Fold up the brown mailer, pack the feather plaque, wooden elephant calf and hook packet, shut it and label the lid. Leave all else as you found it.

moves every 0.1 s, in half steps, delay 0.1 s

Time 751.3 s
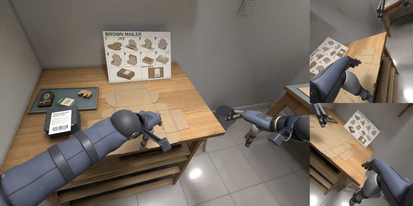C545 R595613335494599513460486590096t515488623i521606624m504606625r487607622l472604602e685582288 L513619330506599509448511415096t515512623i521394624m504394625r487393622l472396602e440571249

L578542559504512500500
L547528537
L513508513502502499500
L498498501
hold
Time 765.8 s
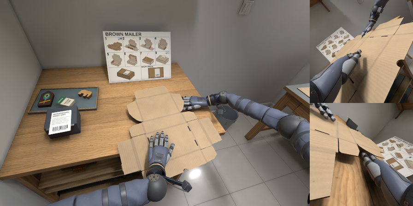C545 R568662401466594505407466515029t555604574i527643596m504653602r483645598l461621588e643600333 L524659328506594534485535407029t555396574i526360601m504345600r483355597l460379588e441617259

R508498498 L499522498e504508494
R508498498i500501500 L501524497i500497496l500501500e505510493
R506500499 L499528498m500502502e505510493
R507500501 L499528498i500499497m500502503e504508496
L500522496i500499498m500502503r499501502l499497496e504506498
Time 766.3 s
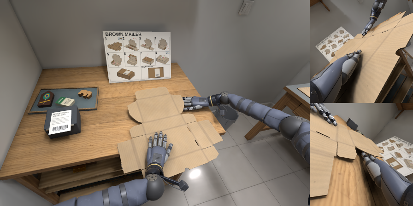C545 R570662400466594505407466515029t555604574i527644597m504653602r483645598l461621588e644600332 L524664328506593537485537408030t555396574i526357597m504345600r483354596l461380589e442618258

Ri500499501 L500518496i501500498m500503503e503504501
Li501503502l500498496e502500504
Li501501499r500502502l500498497
Ri500501499 L500510496i501504502m500504505l500498496
Ri500501498 L500492496i501501498r500502502l499498496
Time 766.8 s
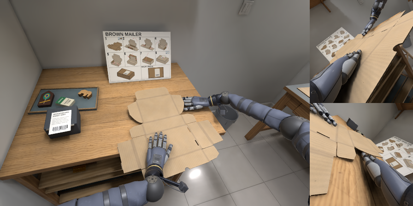C545 R570662400466594505407466515028t555604574i527642599m504653602r483645598l461621588e644600332 L524664328506592538485539409031t555396574i526355596m504345600r482354597l460378586e442619257

Ri500501498 L502476495494498501500m501504505r500502502l499499496
L509476491496496500500r500501500l500500499
Ri500502497 L517486485496494500500i500498500l500500499
Ri500501498 L530492479498492501500i500498500m500500499l500500501
Ri500501499 L535498476500490500500i500500502m500498498r500497496
